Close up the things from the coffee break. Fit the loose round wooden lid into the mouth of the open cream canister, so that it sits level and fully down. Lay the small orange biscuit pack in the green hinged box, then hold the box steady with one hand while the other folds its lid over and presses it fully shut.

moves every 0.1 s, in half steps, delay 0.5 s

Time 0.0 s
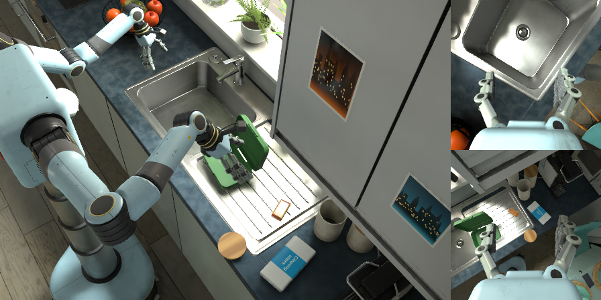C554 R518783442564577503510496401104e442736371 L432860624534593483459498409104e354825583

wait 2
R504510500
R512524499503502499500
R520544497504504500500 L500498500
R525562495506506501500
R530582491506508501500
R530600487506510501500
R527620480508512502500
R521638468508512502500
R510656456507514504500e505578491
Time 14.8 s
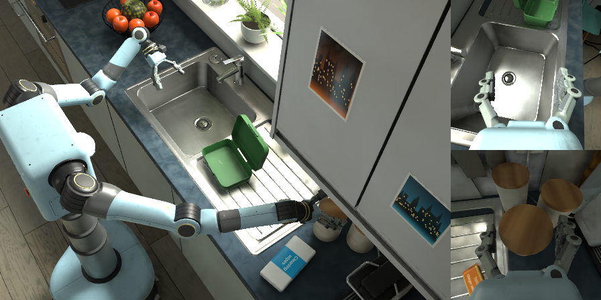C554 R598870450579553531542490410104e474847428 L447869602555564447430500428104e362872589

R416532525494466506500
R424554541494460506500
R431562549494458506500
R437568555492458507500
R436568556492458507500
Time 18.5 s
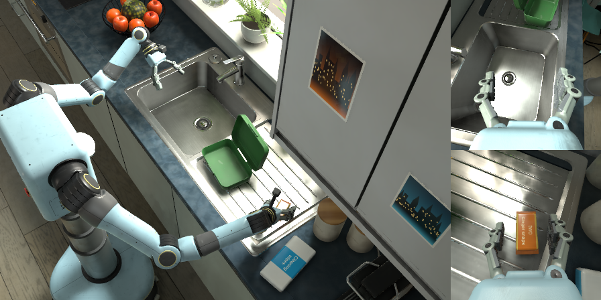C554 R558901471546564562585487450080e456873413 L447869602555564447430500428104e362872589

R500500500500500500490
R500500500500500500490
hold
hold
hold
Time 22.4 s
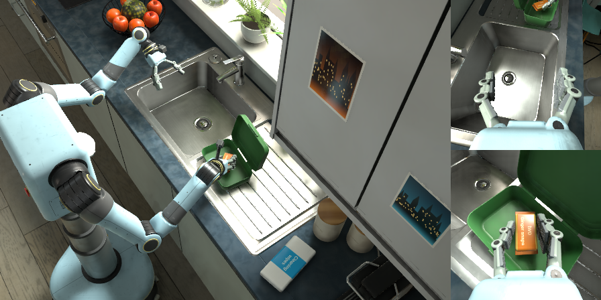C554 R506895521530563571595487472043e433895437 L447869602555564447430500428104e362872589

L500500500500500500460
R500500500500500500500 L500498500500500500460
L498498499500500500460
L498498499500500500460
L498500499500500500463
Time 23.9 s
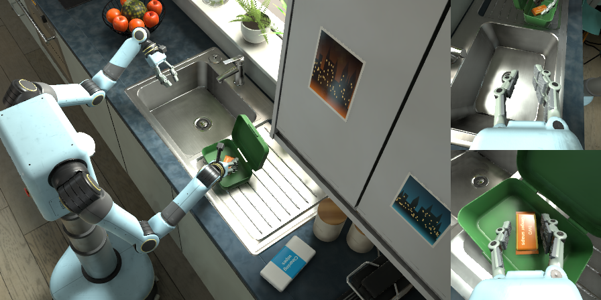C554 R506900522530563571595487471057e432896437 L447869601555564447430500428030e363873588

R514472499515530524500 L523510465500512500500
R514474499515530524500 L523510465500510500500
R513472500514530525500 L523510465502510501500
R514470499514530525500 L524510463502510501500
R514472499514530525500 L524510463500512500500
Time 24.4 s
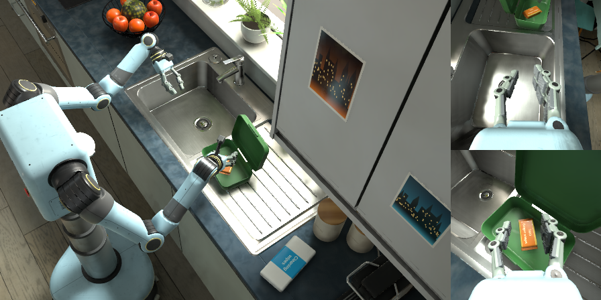C554 R506884520532562571592498460057e437893437 L454872592549565442423500436030e371872582

R513472498515530524500 L524510463500512500500
R514472499515530524500 L523510465500510500500
R514472499514530525500 L523510465502510501500
R514472499514530525500 L525510466502510501500
R513472498514530525500 L525510466502512501500
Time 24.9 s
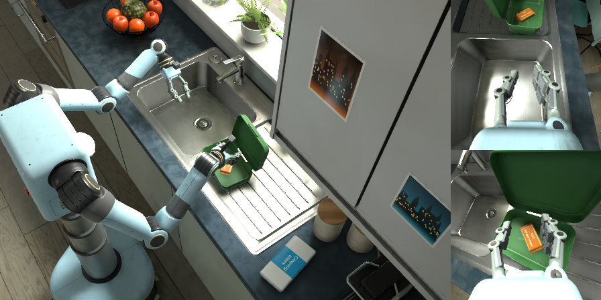C554 R509878520537562570576523439057e440891439 L460875583542566438417500444030e377870576

R514472499512530524500 L524510463500512500500
R514474499512530524500 L523508465500510500500
R516476500514530525500 L523510465500510500500
R519478499515530524500 L522512467503508499500
R520480497515530524500 L522514467503508499500
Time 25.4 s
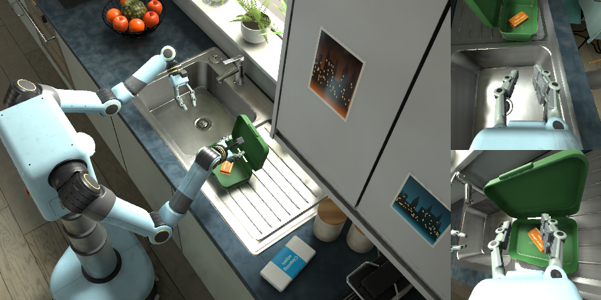C554 R513871520541562567551545427057e444888442 L467878574536566434412500452030e384867571

R522482498514530525500 L520518467500506500500
R524484497514530525500 L519520469500506500500
R526484498514528525500 L517524473500504500500
R524488497513530523500 L517528473
R526486498513530523500 L514532474
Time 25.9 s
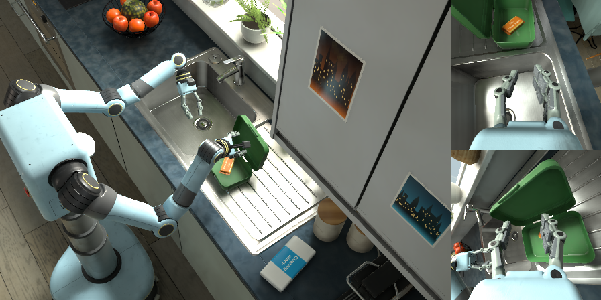C554 R517865519545564563519562424057e448884447 L473881565529566431408500461030e389863567

R526488498514530525500 L511534474
R529488497514530525500 L511534476
R527490496513528523500 L512532477
R517492498509518514500 L509518484
L503506495
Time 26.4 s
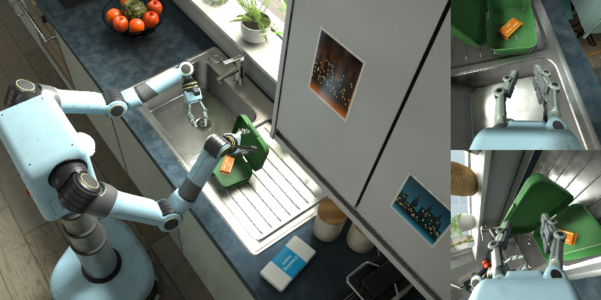C554 R524861519546567559485571431057e453879450 L478886558526567430406500465030e393860563

hold
hold
R497500501500500500500
R500502500 L502500496
R509514505 L510510485
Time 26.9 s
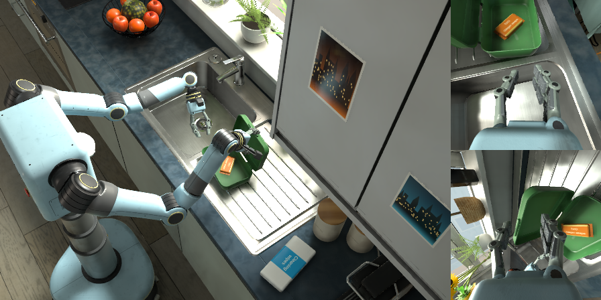C554 R530859518546569555456572446057e457874453 L481894552526567430406499465030e394861560

R519528510 L521518473502498501500
R526538514 L529522468502496501500
R526540514 L528520469501494498500
R526538514500502500500 L519512478501496498500
R522536514 L509504484
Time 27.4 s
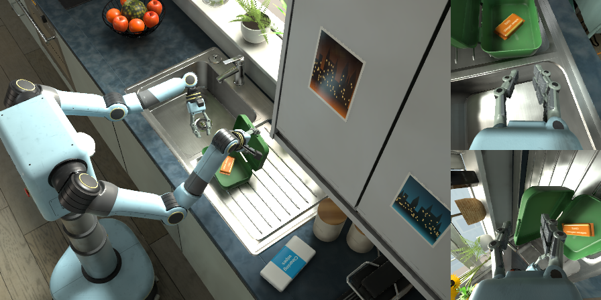C554 R530859519546569555456572446057e457874453 L481895552526567430406500465030e394861560

R514528508 L505498491
R500518500 L502500492
R482500491499500502500 L503498495
R468488483494500506497 L502498496
R456480476492500507500
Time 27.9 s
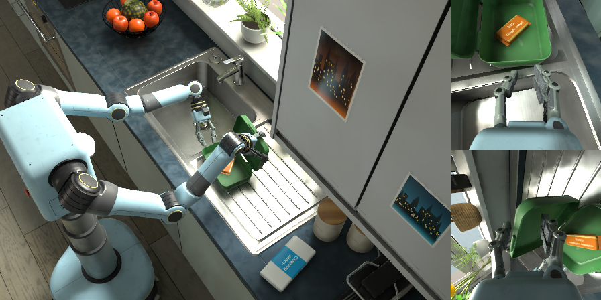C554 R537869522546570555455572446057e456875455 L487899545528567431407500463030e396857557

R449478473489500508500
R442480469492500507500
R438484467492498507500
R435492465 L499498497
R435498465
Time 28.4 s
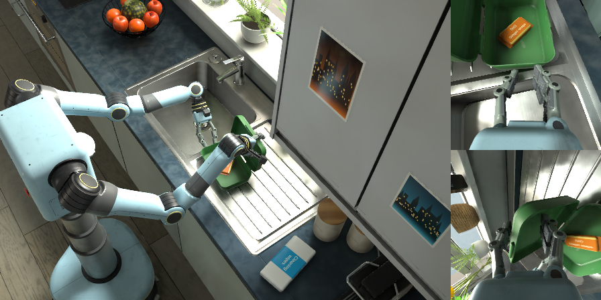C554 R534869521545571554454570446055e455876455 L488899544528567431407500463031e397856556

R435504465506500497500
R438510467512500490500 L501500498
R445524471516500486500
R451538476519500485500
R458550482516498488500 L501500498
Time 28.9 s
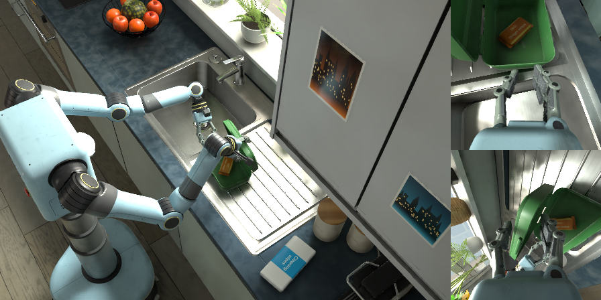C554 R520866513542576550451565442055e453879451 L488899543528567431407500463030e397856556

R461556484511498492500
R466556484
R468552483
R468538483
R467528482 L501498498
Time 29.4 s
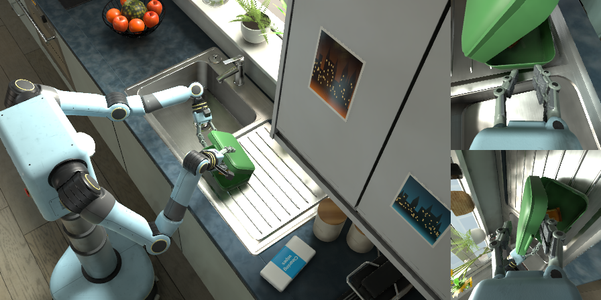C554 R506872506550565558458576450055e443889433 L488899543528567431407500463030e397856556

R470522484
R477522488
R488526493
R496530498
R500534500 L499500497
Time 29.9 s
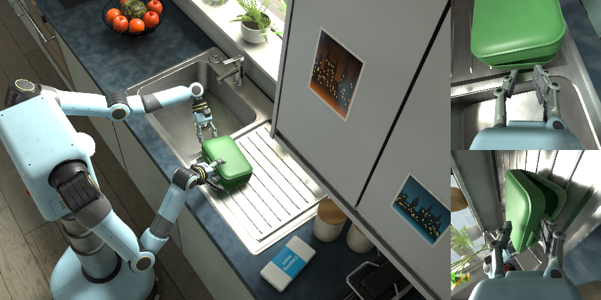C554 R498884502551562560460579453055e430895418 L488899543528567431407500463030e397856556

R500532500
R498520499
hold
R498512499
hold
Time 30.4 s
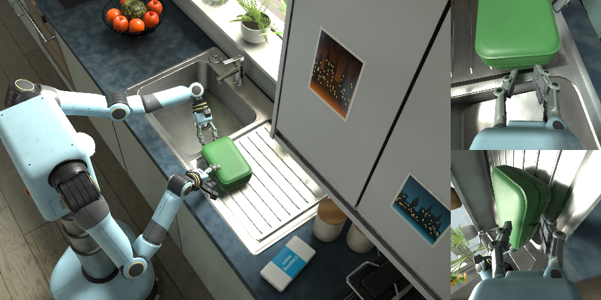C554 R494891500550562560460578453055e423896412 L488899543528567431407500463030e397856556

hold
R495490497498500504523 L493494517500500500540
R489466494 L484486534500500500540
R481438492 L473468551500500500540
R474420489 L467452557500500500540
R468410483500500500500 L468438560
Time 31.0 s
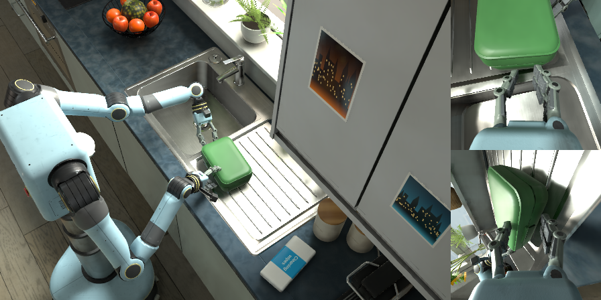C554 R494893500552560561461580454056e421897411 L488899543528567431407500463030e397856556

R467410482501500498500 L469438558
R477440488 L480458537
R489476494 L490482515
R498496499
hold
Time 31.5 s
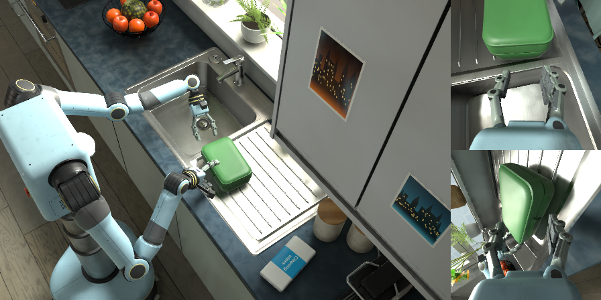C554 R491883498551561560460579454080e427894409 L484893551528567432407500462066e395859559

hold
hold
hold
L500500500
hold
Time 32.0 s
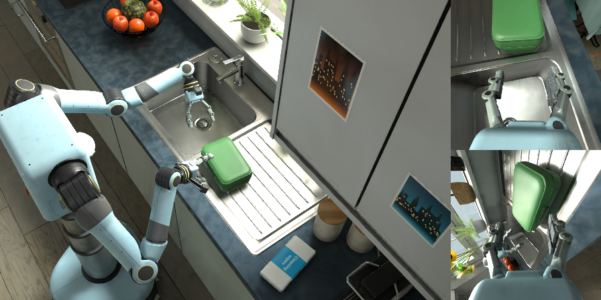C554 R487870496551561561460579454080e435888405 L480885559528567431407500462080e393859563

hold
hold
hold
hold
hold
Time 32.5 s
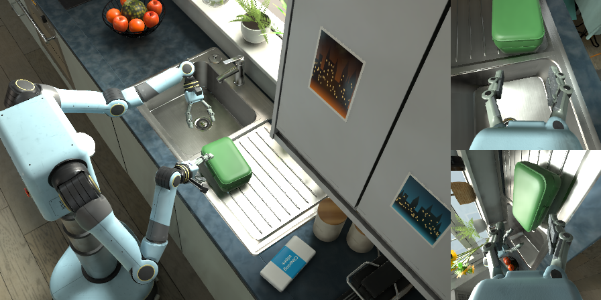C554 R487870496551561561461579454080e435888406 L480885559528567431407500463080e393859563

hold
hold
hold
hold
hold
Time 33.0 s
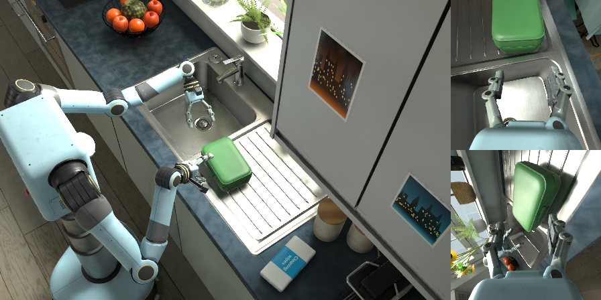C554 R487870496551561561461579454080e435888405 L480885559528567431407500463080e393859563

done
